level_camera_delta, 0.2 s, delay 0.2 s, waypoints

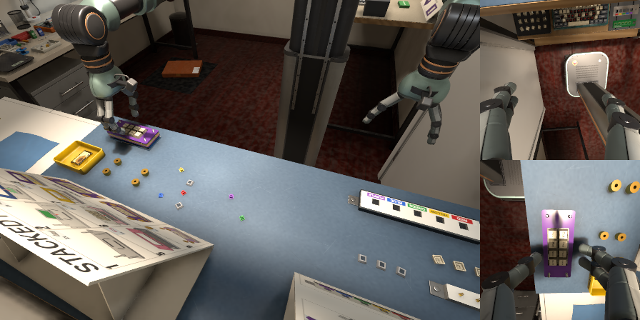R -320 400 511, 0 100 -2, -32 -2 -95, 57, tips 0 -37 146, 12 37 147, -12 37 147. L 389 409 466, 0 100 1, -87 -1 49, 126, tips 0 75 145, 12 -74 147, -12 -74 147. Base. Camera 471, -2 75 67, 100 3 0

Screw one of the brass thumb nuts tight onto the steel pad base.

R490496456501420501465t500519500i500481500m500481500 L499500500 B500501500
